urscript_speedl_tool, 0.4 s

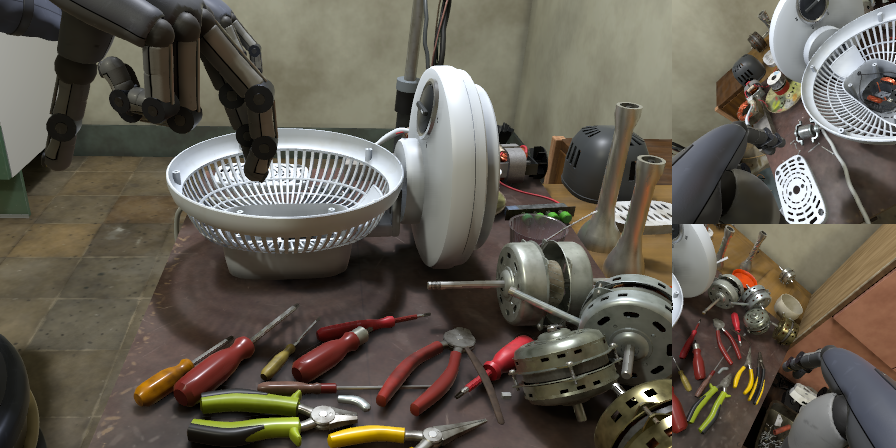R -104 140 366, 0 100 0, 100 0 2, 96, tips 15 -12 123, 24 105 124, 6 106 125, -10 40 66, -22 39 60. L -167 224 862, 0 100 0, -100 0 -2, 96, tips 15 12 123, 24 -105 124, 6 -106 125, -10 -40 66, -21 -39 60. Camera 396, 1 45 89, 100 -2 0

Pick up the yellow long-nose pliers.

speedl(in_tool([0.008, 0.038, 0.051, 0.00, 0.00, 0.39]), a=5) # right
rq_move(59) # right
set_thumb([0.001, 0.038, 0.002]) # right
set_index([0.000, -0.045, 0.003]) # right
set_middle([0.001, -0.040, 0.000]) # right
set_ring([0.000, 0.000, 0.000]) # right
set_little([0.000, 0.000, 0.000]) # right
speedl(in_tool([0.000, 0.000, 0.000, 0.00, 0.00, 0.00]), a=5) # left
rq_move(0) # left
set_thumb([0.000, 0.000, 0.000]) # left
set_index([0.000, 0.000, 0.000]) # left
set_middle([0.000, 0.000, 0.000]) # left
set_ring([0.000, 0.000, 0.000]) # left
set_little([0.000, 0.000, 0.000]) # left
